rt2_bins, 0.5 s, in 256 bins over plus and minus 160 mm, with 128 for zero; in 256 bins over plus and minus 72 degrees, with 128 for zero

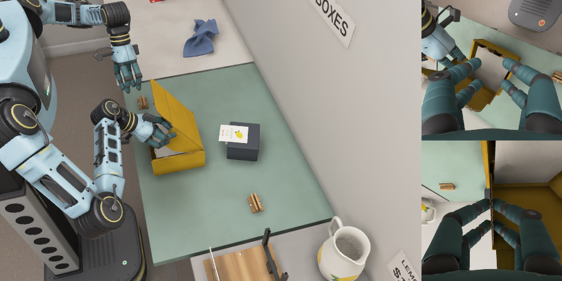R 418 -80 185, 75 -1 -67, 3 100 2, 0, tips 19 -7 130, 19 7 130, -19 7 130, -19 -6 131. L 332 80 279, 0 -43 -90, -31 86 -41, 28, tips 19 22 131, 19 -22 131, -19 -22 131, -19 22 131. Base. Camera 349 -856 1107, 16 61 -78, 97 -26 0

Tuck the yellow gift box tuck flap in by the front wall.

0 128 128 128 128 128 128 255 128 128 128 128 128 128 128 128 128 128 128 128 166 143 146 72 170 159 191 128 128 128 128 128 128 128 128 128 128 128 128 128 128 128
